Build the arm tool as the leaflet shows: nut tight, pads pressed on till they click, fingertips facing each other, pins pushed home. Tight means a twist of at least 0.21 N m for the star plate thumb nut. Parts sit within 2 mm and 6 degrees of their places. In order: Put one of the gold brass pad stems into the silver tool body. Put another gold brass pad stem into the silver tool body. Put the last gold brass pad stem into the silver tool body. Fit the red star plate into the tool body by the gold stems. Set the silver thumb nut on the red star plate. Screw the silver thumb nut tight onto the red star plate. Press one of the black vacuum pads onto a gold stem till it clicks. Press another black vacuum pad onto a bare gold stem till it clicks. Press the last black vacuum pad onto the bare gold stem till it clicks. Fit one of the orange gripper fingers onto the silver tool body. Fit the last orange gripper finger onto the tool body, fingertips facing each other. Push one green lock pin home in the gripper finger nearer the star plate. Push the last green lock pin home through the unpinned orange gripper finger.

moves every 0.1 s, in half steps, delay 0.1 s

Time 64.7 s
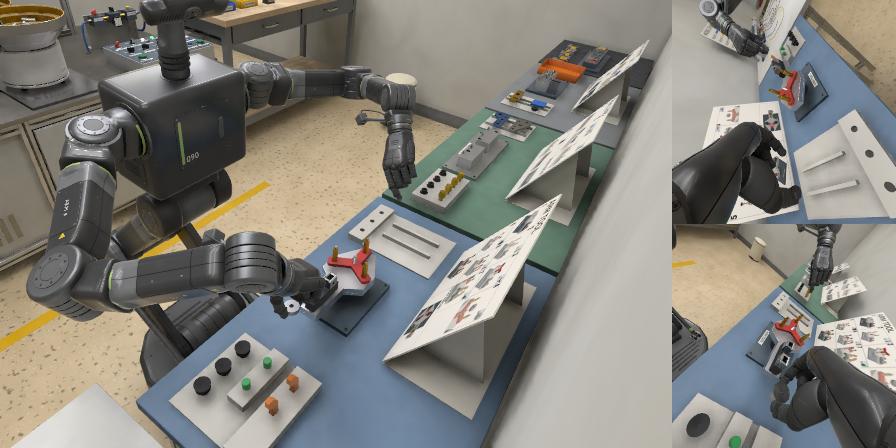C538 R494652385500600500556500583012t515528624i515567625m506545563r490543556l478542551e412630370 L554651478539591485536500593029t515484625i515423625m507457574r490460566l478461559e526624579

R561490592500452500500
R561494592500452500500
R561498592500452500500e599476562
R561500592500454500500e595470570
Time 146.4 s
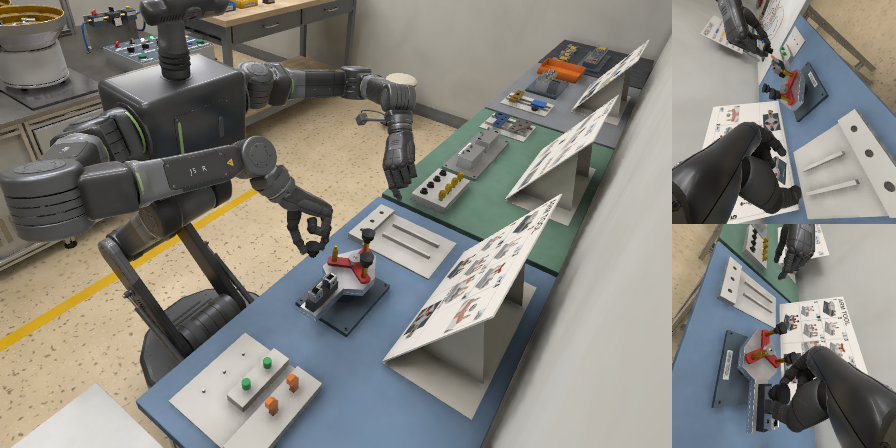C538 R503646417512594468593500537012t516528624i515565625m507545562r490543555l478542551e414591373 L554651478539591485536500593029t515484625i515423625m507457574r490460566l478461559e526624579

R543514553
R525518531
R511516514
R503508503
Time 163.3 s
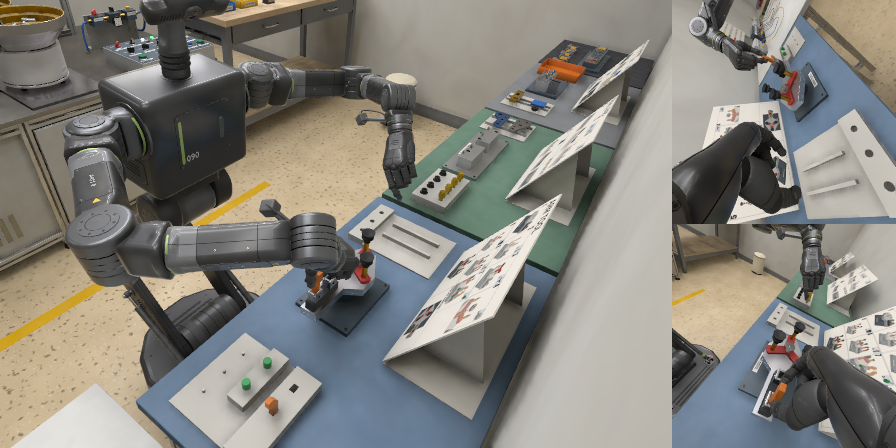C538 R504649398480597511562504579012t515528625i515567626m507544567r490540560l478540556e425613374 L554651478539591485536500593029t515484625i515423625m507457574r490460566l478461559e526624579

R477476446493540498500m500500502r500501503l500500502
R471492429492552499500i501493499m500500502r500500502l501499502
R471504426492558496500i500498500r500500502
R471516426490560498500m500500502
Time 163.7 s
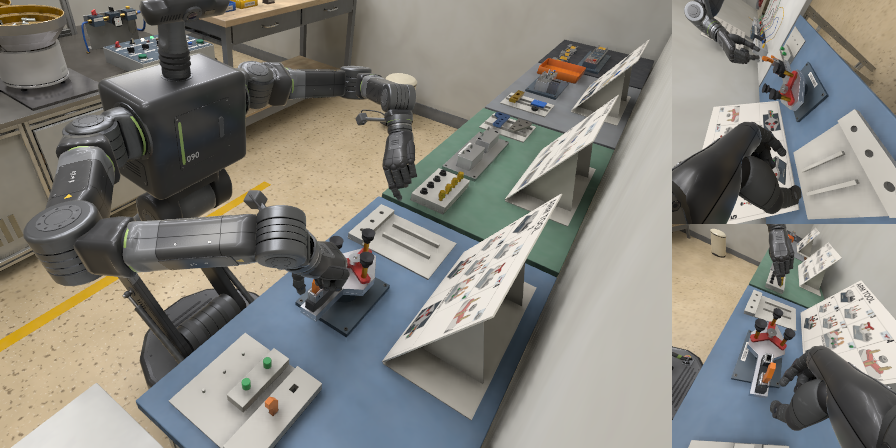C538 R500645387485598512583506556012t515528625i515566625m507544570r490540565l478539558e415609370 L554651478539591485536500593029t515484625i515423625m507457574r490460566l478461559e526624579

R473524432490558498500m500500502l500500501
R473530432489558496500m500500502e434500489
R473532432489560496500m500500502e440498492
R473532432490560498500e448496496
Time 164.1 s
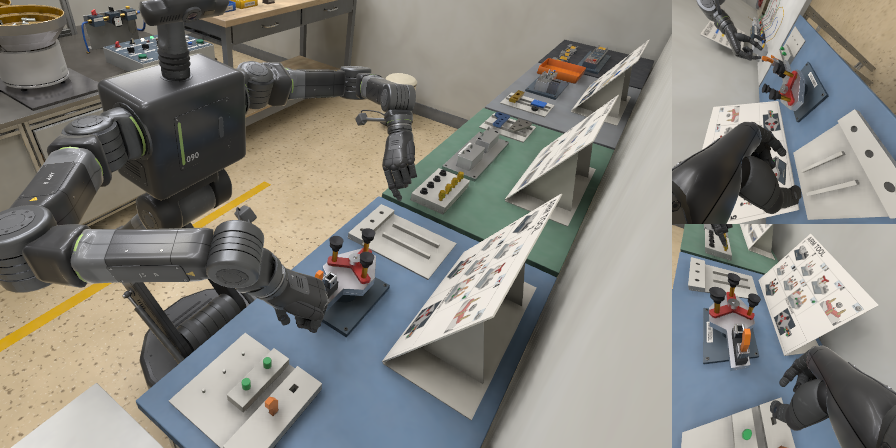C538 R495651372492599509598507516012t515528625i515566626m507544572r490540566l478539559e400609367 L554651478539591485536500593029t515484625i515423625m507457574r490460566l478461559e526624579

R474534433492560496500m499500502
R474536433489560496500
R475538438490558498500m500500501
R481538448490554498500
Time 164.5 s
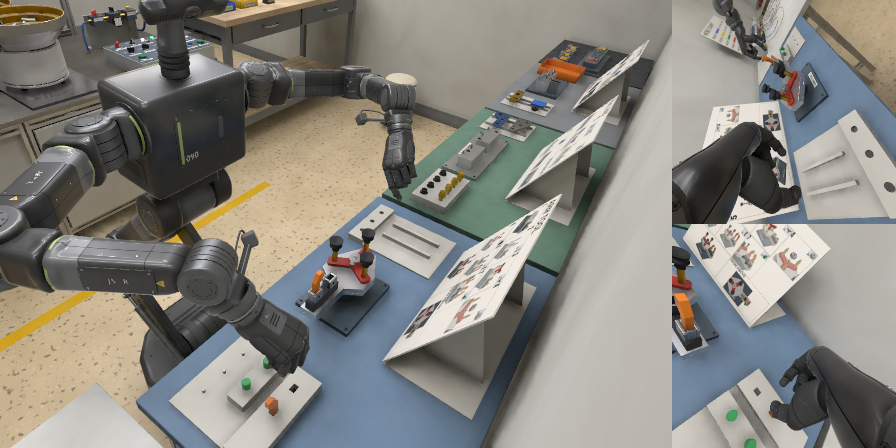C538 R490659357497600505596504473012t515528625i515566626m506544574r490540566l478539559e390609366 L554651478539591485536500593029t515484625i515423625m507457574r490460566l478461559e526624579

R485538459492550496500
R488534476493538498500
R493524488496526498500
R497512497497512500500
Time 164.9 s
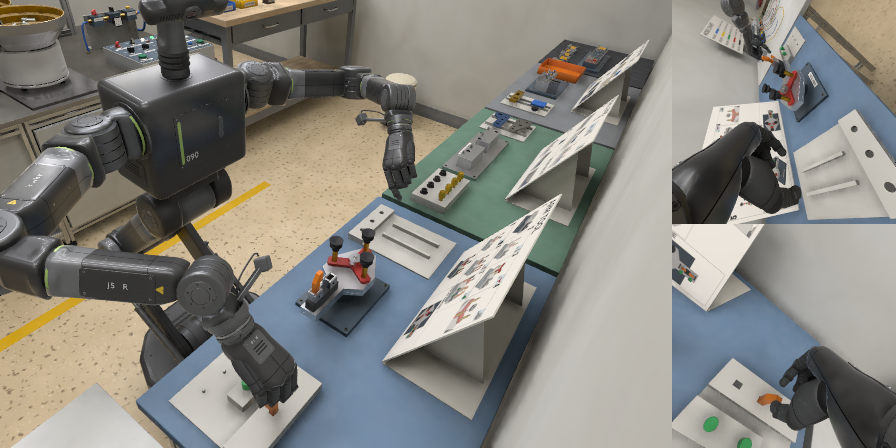C538 R488666349500600501583500444012t515528625i515566626m507544574r490540566l478539559e388612366 L554651478539591485536500593029t515484625i515423625m507457574r490460566l478461559e526624579

hold
R498498501
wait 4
R500496503
hold
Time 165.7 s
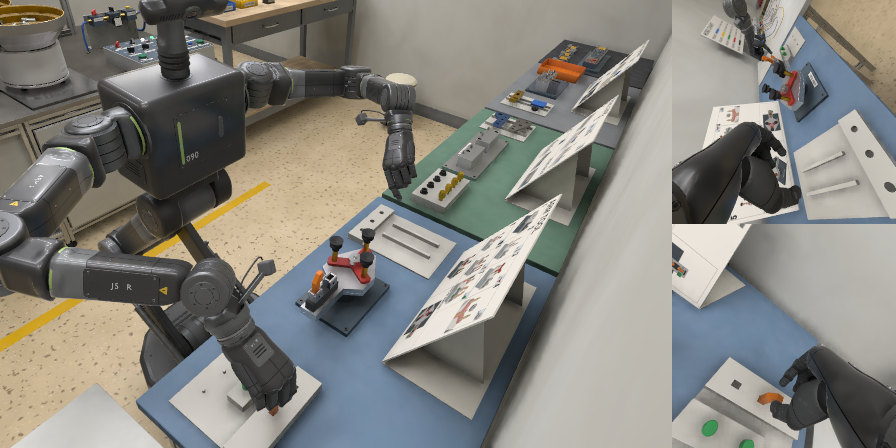C538 R488668349500600500581500441012t515528625i515566626m507544574r490540566l478539559e389612366 L554651478539591485536500593029t515484625i515423625m507457574r490460566l478461559e526624579

hold
hold
R498508501
R497520503e500500500
R497532503
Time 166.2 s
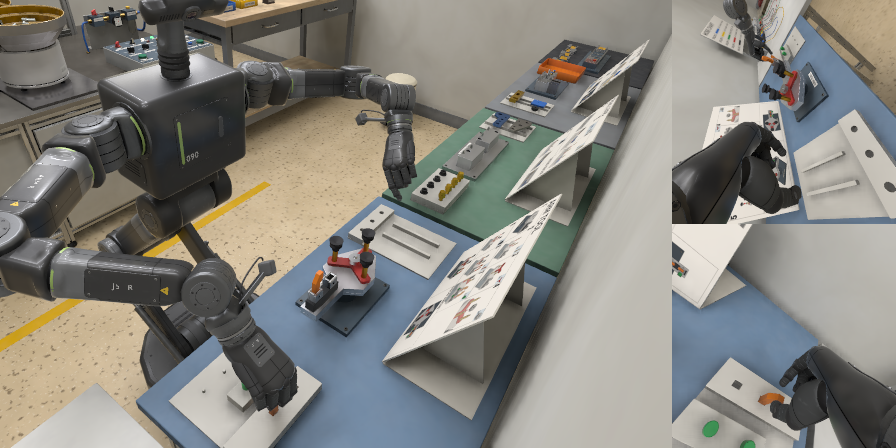C538 R488669349500600500581500441012t515528625i515566626m507544574r490540566l478539559e389612366 L554651478539591485536500593029t515484625i515423625m507457574r490460566l478461559e526624579

R498536501t500503500i500497500
R498532501500498500500t500506500i500495500
R498518501i501495500
R498506501t500505500i501494500
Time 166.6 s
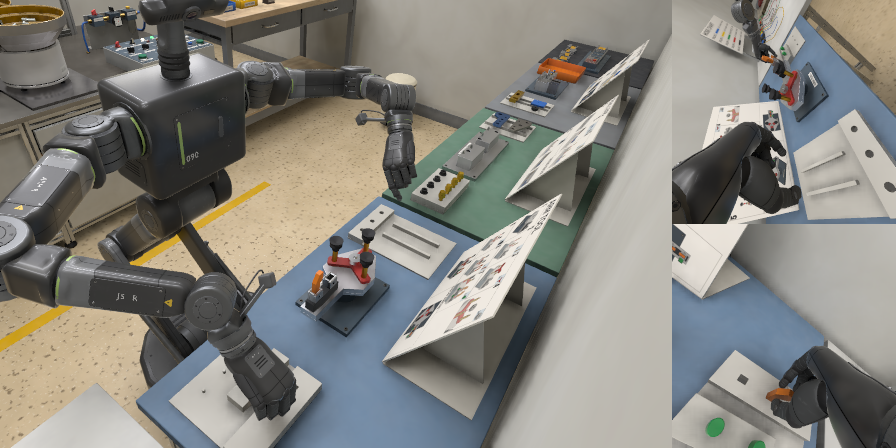C538 R488676349500600500581500442006t515532625i515562626m507544574r490540566l478539559e389614366 L554651478539591485536500593029t515484625i515423625m507457574r490460566l478461559e526624579

Rt500505500i501494500
Rt500505500i500494500
Rt500501499i500498499
Rt501505498i501494498m500500499
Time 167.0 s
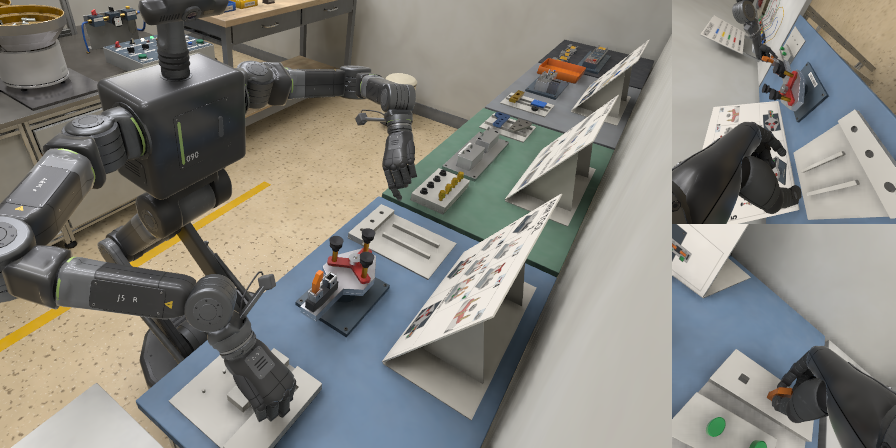C538 R488676349500600500581500442000t515536625i516558626m507544574r490540566l478539559e389615366 L554651478539591485536500593029t515484625i515423625m507457574r490460566l478461559e526624579

Rt501510496i502491496m500500497r500500497l501500497
Rt501513496i502489496
Rt501512496m500500497r500500497
Rm500500497r500500497l501501498
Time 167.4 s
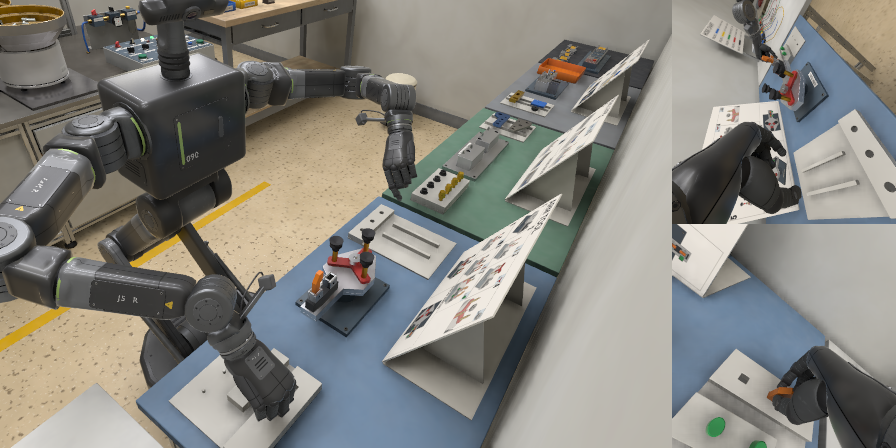C538 R488677349500600500581500442000t515537624i516557625m507544572r490540563l479539557e389615366 L554651478539591485536500593029t515484625i515423625m507457574r490460566l478461559e526624579

R498492501m500500497l501501498
R498484501m500500497r500500497l500500498
R500466503m500500497r500500497l500500498
R501450504
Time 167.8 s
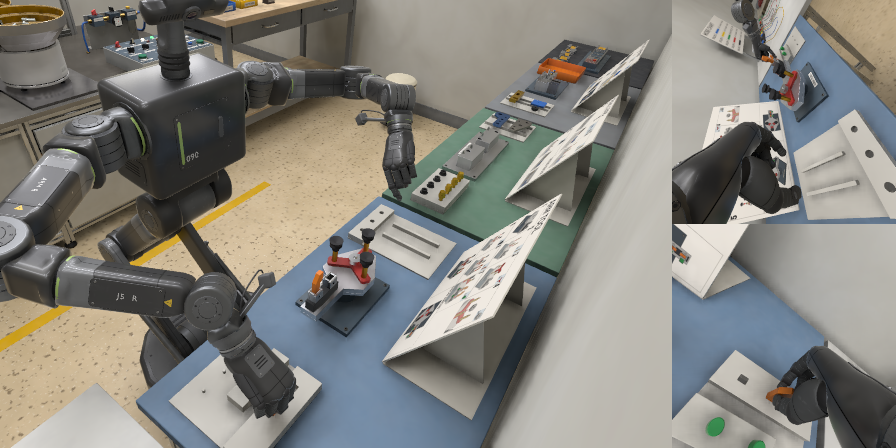C538 R488675349500600500581500442000t515537624i516557625m507544568r490540560l479540554e389614366 L554651478539591485536500593029t515484625i515423625m507457574r490460566l478461559e526624579

R504430515m500500497r500501498l500501498
R507420528
R517418550m500500497r500501498l500501498e520464502
R527426568e531464503
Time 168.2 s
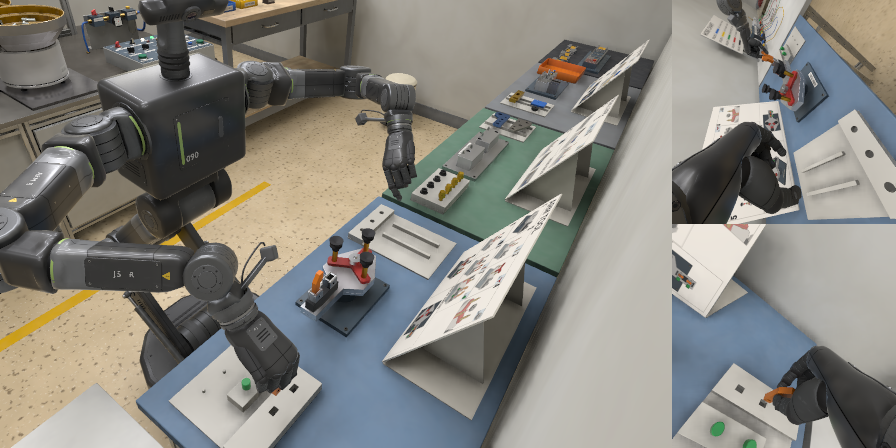C538 R489660353500600500581500442000t515537624i516557625m507544565r490541558l478541552e389610366 L554651478539591485536500593029t515484625i515423625m507457574r490460566l478461559e526624579

R531432580e541462506
R531434586500502500500m500501499r499502499
R532436590
R532438590
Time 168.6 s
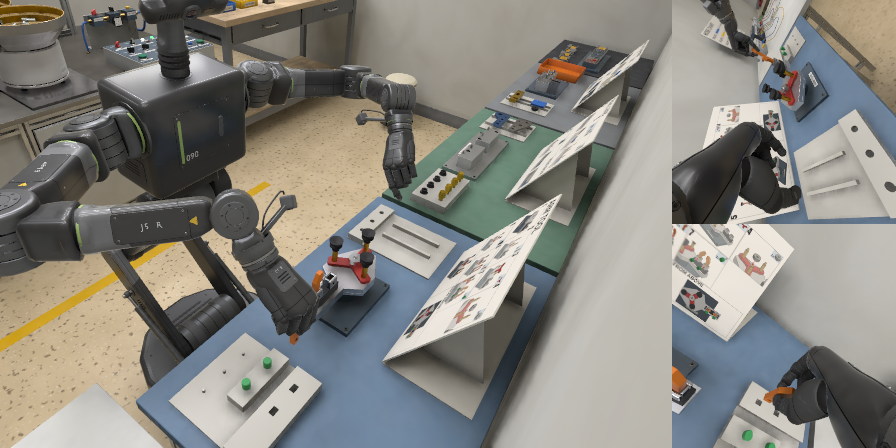C538 R496647370500600499581500441000t515537624i516557625m507545563r490542556l478541551e396602367 L554651478539591485536500593029t515484625i515423625m507457574r490460566l478461559e526623579

R534446590
R535458595e563466521
R535476598e567468526
R535490598e569474529
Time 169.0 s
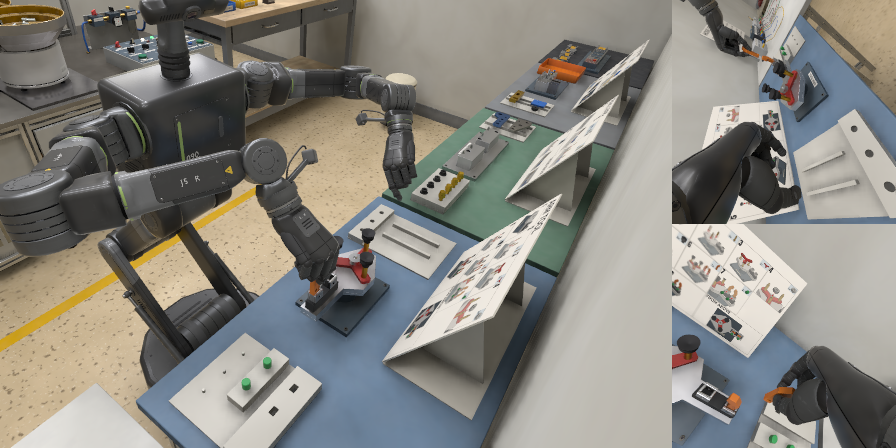C538 R503637389500600500581500441000t515537624i516557625m507545562r490543556l478541551e409596370 L554651478539591485536500593029t515484625i515423625m507457574r490460566l478461559e526624579

R531506586
R523522566
R513538541
R505544522
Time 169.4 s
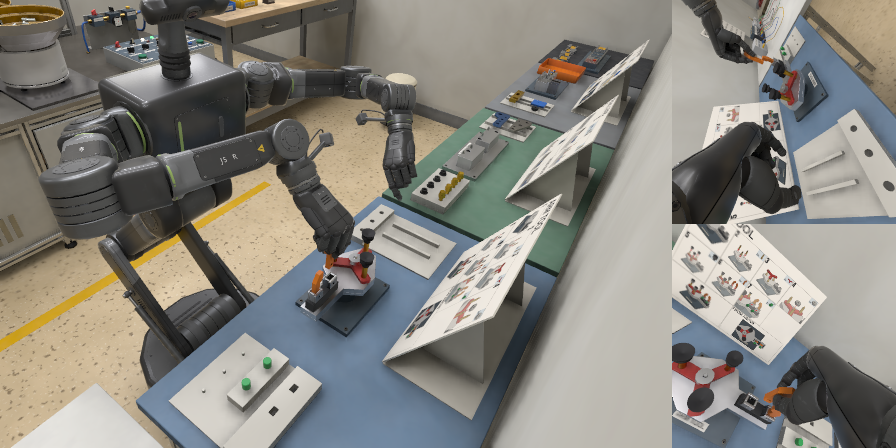C538 R510640406500600499581500441000t515537624i516557625m507545562r490543556l478541551e422593376 L554651478539591485536500593029t515484625i515423625m507457574r490460566l478461559e526624579

R500536510502500499500
R498524504
R498512501
hold
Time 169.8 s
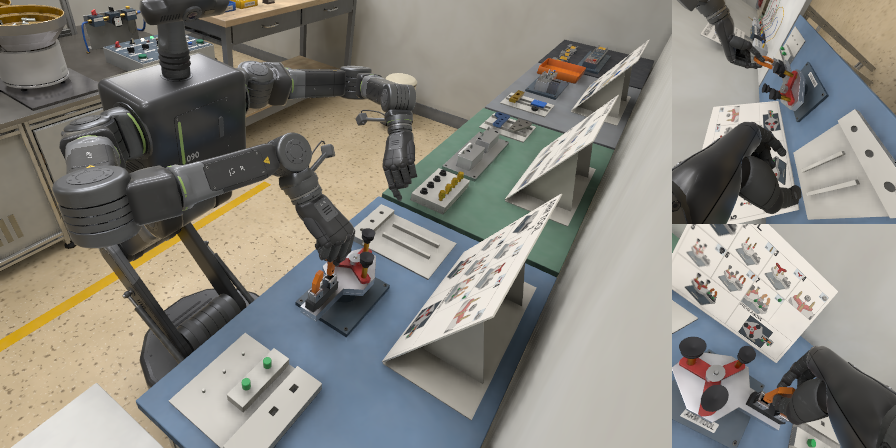C538 R510647408500600500581500441000t515537624i516557625m507545562r490543556l478541551e425596376 L554651478539591485536500593029t515484625i515423625m507457574r490460566l478461559e526624579

hold
R497496500
hold
hold
R496498498
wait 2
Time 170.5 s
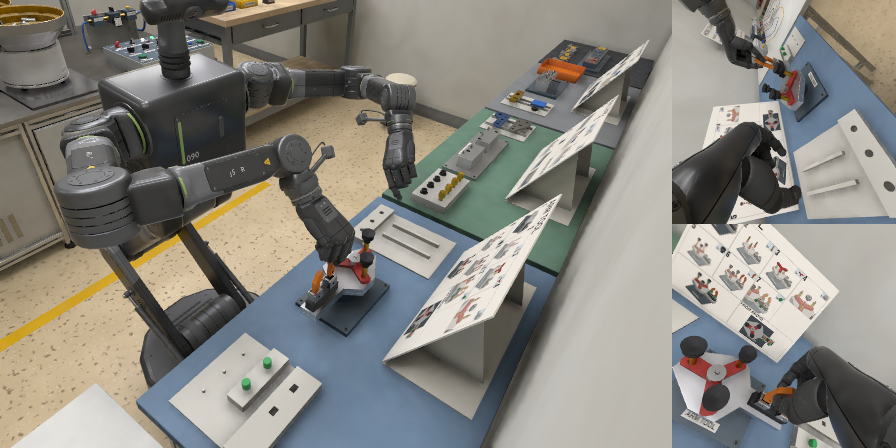C538 R510647408500600500581500441000t515537624i516557625m507545562r490543556l478541551e425597376 L554651478539591485536500593029t515484625i515423625m507457574r490460566l478461559e526624579

hold
R497498500497504500500
R497500500496508498500
R497502500
R496504498499502498500
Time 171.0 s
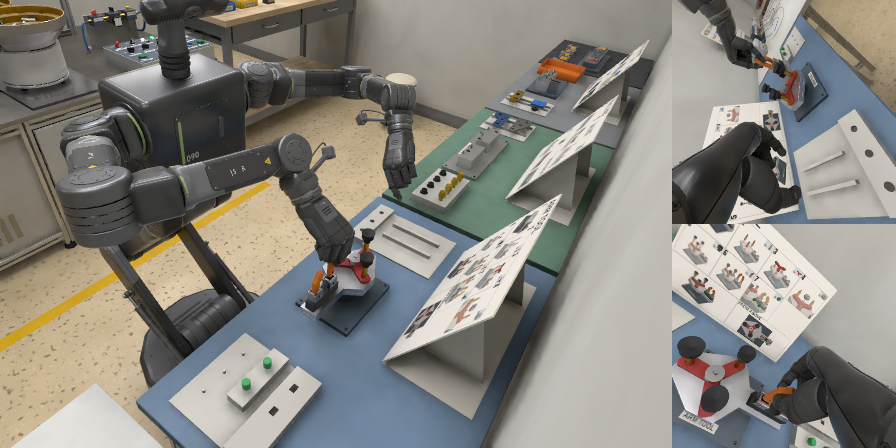C538 R510647408501600498579498439000t515537624i516557625m507545562r490543556l478541551e426597376 L554651478539591485536500593029t515484625i515423625m507457574r490460566l478461559e526624579

R496504498
R496504498
R497504500
R497504500
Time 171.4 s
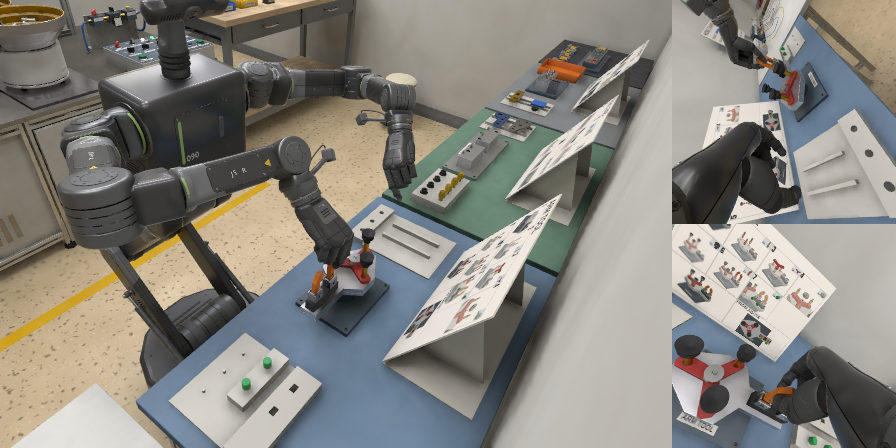C538 R510648408501600498579498438000t515537624i516557625m507545562r490543556l478541551e426597376 L554651478539591485536500593029t515484625i515423625m507457574r490460566l478461559e526624579

R497504500
R497500500t502511497
hold
hold
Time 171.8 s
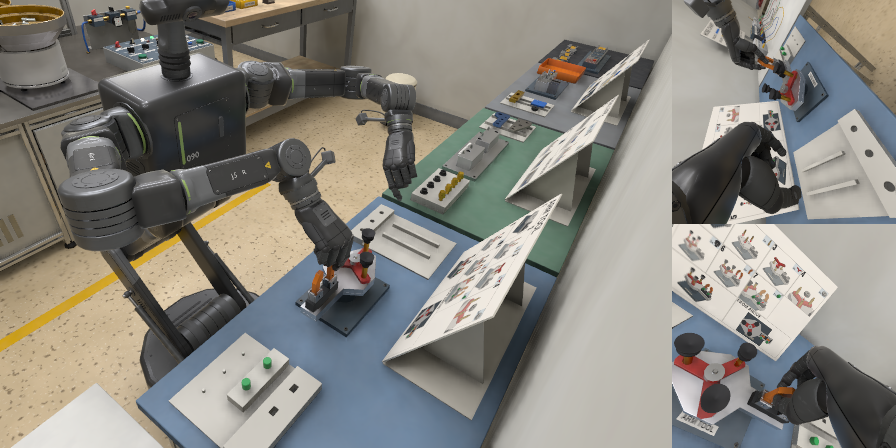C538 R510649408501600498579498438000t515537624i516557625m507545562r490543556l478541551e426598376 L554651478539591485536500593029t515484625i515423625m507457574r490460566l478461559e526624579

R497502500e500496500
R497508500e501498502
R497514500
R497516500
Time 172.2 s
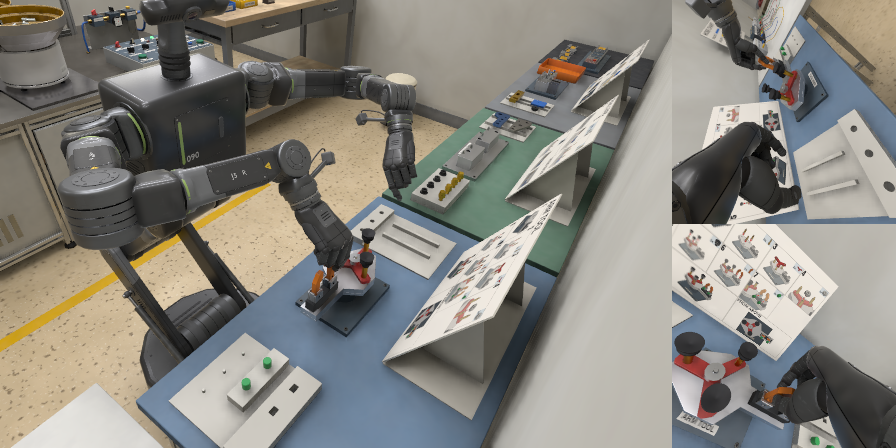C538 R510650408501600498579498438000t515537624i516557625m507545562r490543556l478541551e426597376 L554651478539591485536500593029t515484625i515423625m507457574r490460566l478461559e526624579

R497516500
R497510500
R497504500
hold
